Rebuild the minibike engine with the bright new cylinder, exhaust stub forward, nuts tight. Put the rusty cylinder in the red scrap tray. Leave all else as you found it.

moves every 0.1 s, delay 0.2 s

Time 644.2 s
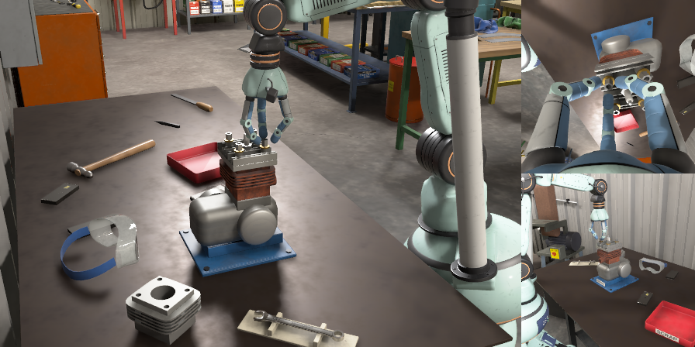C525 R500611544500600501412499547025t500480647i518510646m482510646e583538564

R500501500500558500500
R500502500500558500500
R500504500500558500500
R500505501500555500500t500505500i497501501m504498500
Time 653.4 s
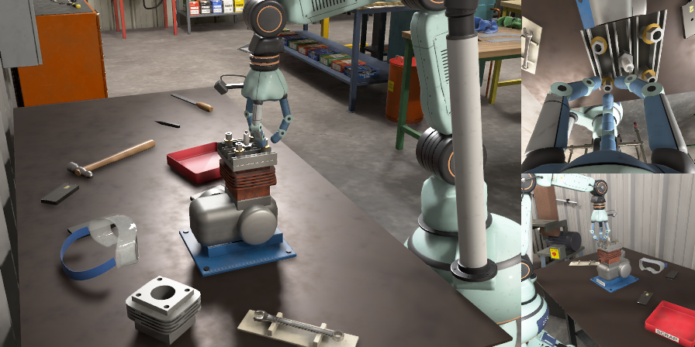C525 R500613544500600501549499587021t500482647i516509647m484509647e583538564

Rt500505498i493496497m507496497
Rt500512494i485491491m516491491
Rt500513493i484490489m516491489
Rt500513493m516491489
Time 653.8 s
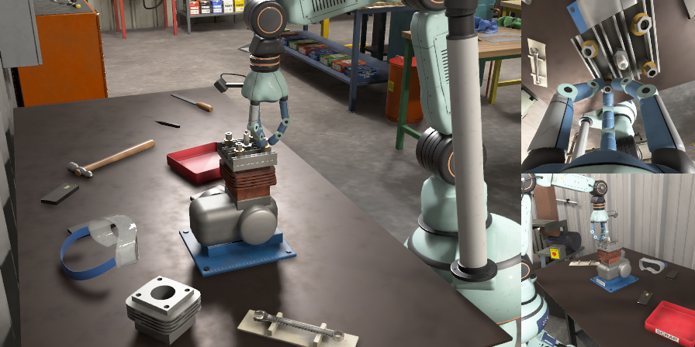C525 R500613544500600501553499585009t500487646i510506646m489506646e583538564

Rt500515491i481489486m519489486
Rt500517490i479488485m521488485
Rt500518489i478487483m522487483
R500499500
Ri477487483
hold
R500498500
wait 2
R500498500500475500500
R500498500500451500500
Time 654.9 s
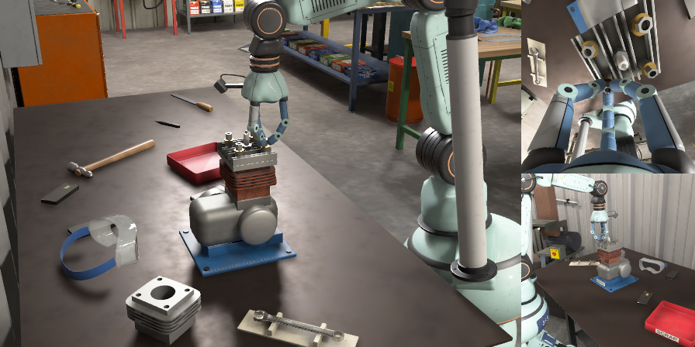C525 R500613544500600501553499585007t500488645i510506645m490506645e583538564

R500498500500443500500
R500498500500440500500
R501498500500441500500
R501498500500441500500
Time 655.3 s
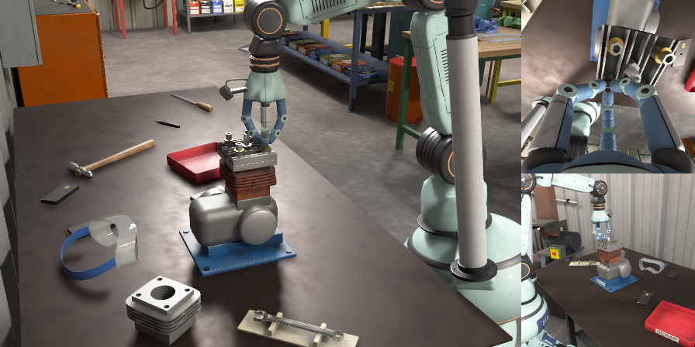C525 R499613544499600501487499599007t500488645i509506645m490505645e583538564

R501498500500441499500
R501498500500441499500
R501498500500442500500
R501498501500442500500
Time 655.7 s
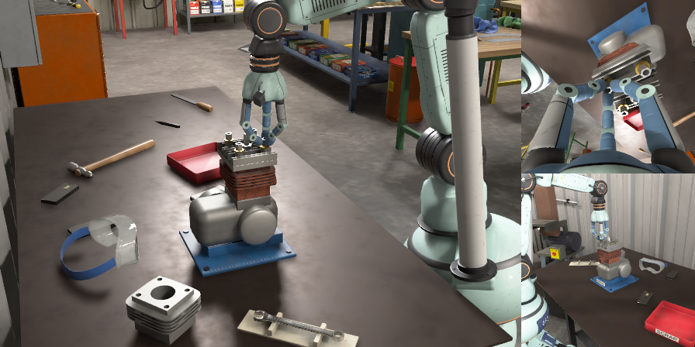C525 R499613544499600501414499551007t500488645i509506645m490505645e583538564

R501498501500441500500
R501498501500441500500
R501498501500441500500i479486483m523487483
R501498501500441500500
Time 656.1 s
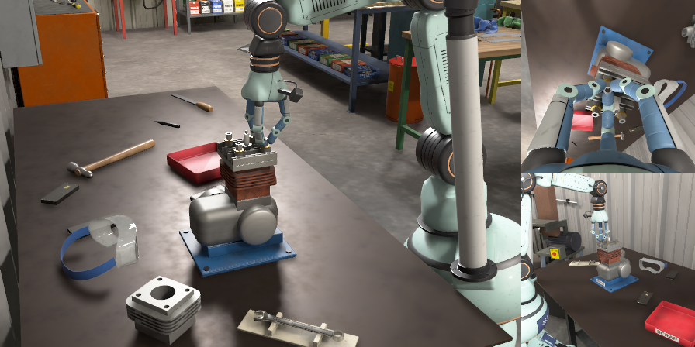C525 R499613544499600500410499457007t500488645i509506645m490505645e584538564

R501498501501441500500
R501498501501441500500
R500498501500441499500
R500498501500441499500
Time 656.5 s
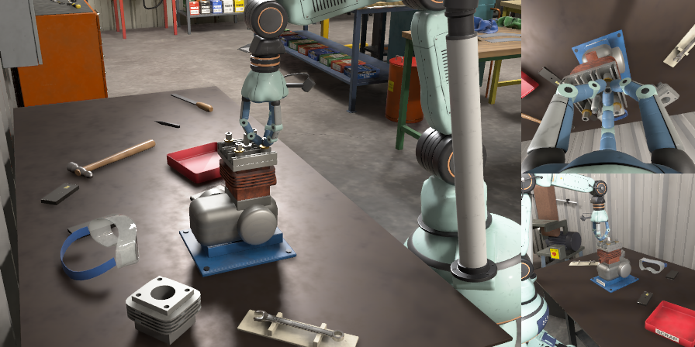C525 R500613544499600501466500406007t500488645i509506645m490506645e584538564

R500498501500441500500
R500498501500442501500
R500498501500440500500
R500498501500442500500
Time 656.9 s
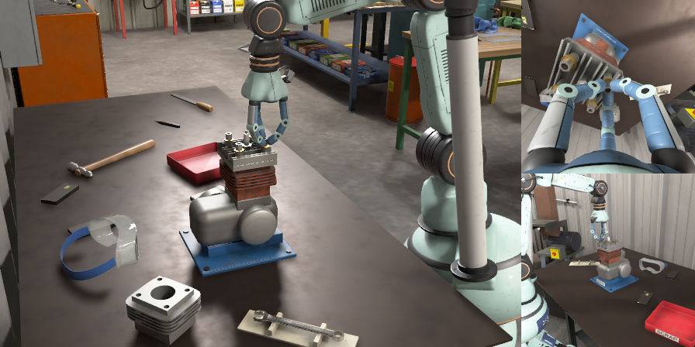C525 R500613544500600500552500414007t500488645i509506645m490506645e583538564

R500499501500442500500
R500498501500445500500t500513493i484489489m518489488
R500498500500466500500t500505498i494496497m507496497
R500499500500488501500t500499500i501501500m499501500
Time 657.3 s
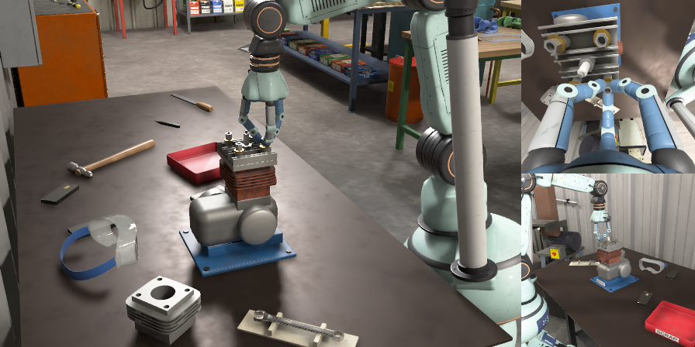C525 R500613544500600501600500495007t500488645i509506645m490505645e583538564

Rt500497500i503502500m497502500
R500500500500500500500t500495500i504503500m496503500
Ri503502500
Rt500498500i503502500m497502500
